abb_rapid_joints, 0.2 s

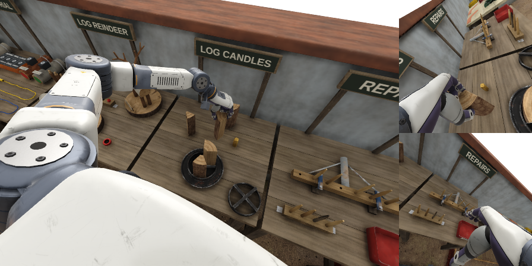R joints -24 42 29 144 45 -86 19, 355 -353 1130, 0 0 -100, 100 0 0, 96, tips 15 -12 123, 21 106 124, 4 106 125, -13 107 122, -28 104 102. L joints 63 54 -87 85 93 -36 -29, 581 254 997, 0 1 -100, -64 77 1, 24, tips 15 -19 124, 14 -73 125, 6 -44 64, -9 -41 57, -21 -40 52. Torso joints 900. Base. Head 35 55. Camera 109 41 1601, 47 33 -82, 57 -82 0
T_ROB_R: MoveAbsJ [-23.8,42.1,28.9,143.9,45.3,-86.3,19.4], vmax, fine, tool0;
T_ROB_R: g_MoveTo 96.0;
T_ROB_R: Set_thumb [14.9,-12.0,123.1];
T_ROB_R: Set_index [21.1,105.6,124.2];
T_ROB_R: Set_middle [3.9,106.3,125.3];
T_ROB_R: Set_ring [-12.5,106.7,121.6];
T_ROB_R: Set_little [-28.1,104.4,102.2];
T_ROB_L: MoveAbsJ [63.3,54.0,-86.9,84.6,92.9,-36.1,-28.5], vmax, fine, tool0;
T_ROB_L: g_MoveTo 23.9;
T_ROB_L: Set_thumb [14.7,-19.4,124.3];
T_ROB_L: Set_index [14.2,-73.1,125.4];
T_ROB_L: Set_middle [6.3,-43.5,64.1];
T_ROB_L: Set_ring [-9.4,-40.8,57.3];
T_ROB_L: Set_little [-21.1,-40.4,51.6];
Set_torso [900.5];
Set_base [0.0,0.0,0.0];
Set_head [35.0,54.9];

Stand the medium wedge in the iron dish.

T_ROB_R: MoveAbsJ [-24.0,42.0,29.0,144.0,45.2,-86.3,19.3], vmax, fine, tool0;
T_ROB_L: MoveAbsJ [61.0,53.8,-85.7,93.0,67.1,-35.5,7.0], vmax, fine, tool0;
T_ROB_L: g_MoveTo 9.4;
T_ROB_L: Set_thumb [16.0,-39.2,120.2];
T_ROB_L: Set_index [16.8,-54.2,121.2];
T_ROB_L: Set_middle [6.3,-44.6,62.3];
T_ROB_L: Set_ring [-10.4,-41.7,56.4];
T_ROB_L: Set_little [-21.1,-41.4,50.7];
